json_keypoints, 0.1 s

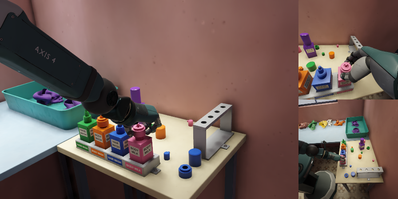R 509 78 920, 28 47 -84, 86 -51 0, 30, tips 14 23 124, 24 68 125, 6 68 124. Base. Camera 7 -395 1269, 71 61 -35, 63 -78 -7
{"arm": {"points": [474.9, 21.0, 1019.9, 487.0, 90.3, 919.5, 530.1, 64.9, 919.6], "thumb": [14.3, 23.4, 124.3], "index": [23.8, 68.4, 125.5], "middle": [6.0, 68.4, 124.4]}, "base": [0.0, 0.0, 0.000]}

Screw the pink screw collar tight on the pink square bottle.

{"arm": {"points": [475.7, 22.1, 1020.4, 493.0, 87.0, 919.4, 523.3, 69.5, 919.4], "thumb": [17.2, 36.0, 121.8], "index": [22.8, 61.9, 123.6], "middle": [5.9, 63.2, 123.4]}, "base": [0.1, 0.0, 0.000]}
